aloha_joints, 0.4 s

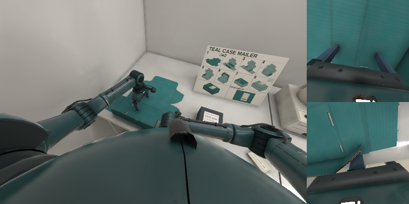R joints 46 18 -91 103 38 -85 104, 323 -8 784, 14 1 -99, -27 -96 -5, 0. L joints 39 17 -44 65 42 -86 -80, 514 160 776, -2 -8 -100, -95 31 0, 109. Torso joints 459. Base. Head 11 54. Camera 99 12 1377, 58 11 -81, 18 -98 0
[0.688, 0.304, -0.768, 1.132, 0.741, -1.509, -1.396, 0.99, 0.809, 0.317, -1.595, 1.805, 0.664, -1.481, 1.812, 0.00, 0.459, 0.000, 0.000, 0.000, 0.184, 0.943]

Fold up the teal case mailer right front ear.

[0.673, 0.308, -0.771, 1.121, 0.739, -1.480, -1.413, 1.00, 0.845, 0.217, -1.471, 1.524, 0.892, -1.345, 1.574, 0.00, 0.458, 0.000, 0.000, 0.000, 0.184, 0.943]
